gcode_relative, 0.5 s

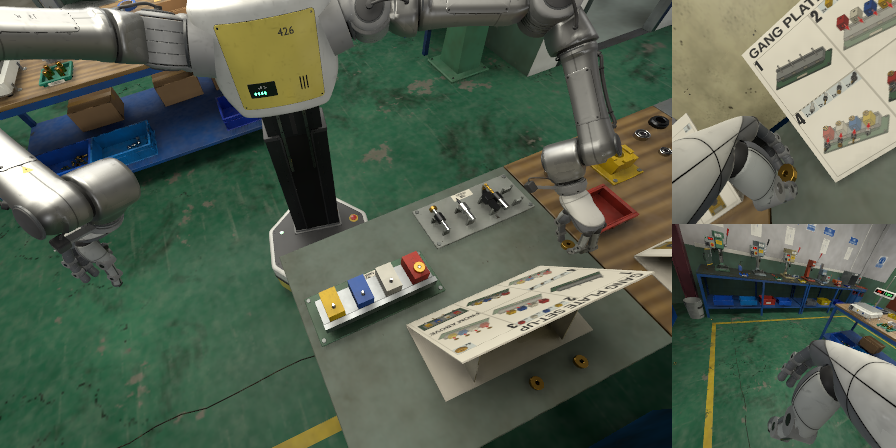R 542 -399 338, 35 -13 -93, -49 -87 -7, 51, tips 13 17 134, 26 84 135, 7 84 136, -11 43 71. L 571 651 87, 16 8 -98, -95 -24 -18, 21, tips 15 -31 134, 26 -67 135, 7 -69 136, -11 -46 60. Base. Camera 886 43 880, -55 3 -84, 18 98 -9

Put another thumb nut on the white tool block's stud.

T1 G91 G1 X0.0 Y0.0 Z0.0 A0.0 B0.0 C0.0 S50.4
T2 G91 G1 X-0.7 Y-25.2 Z52.7 A-0.8 B-9.0 C24.3 S5.9
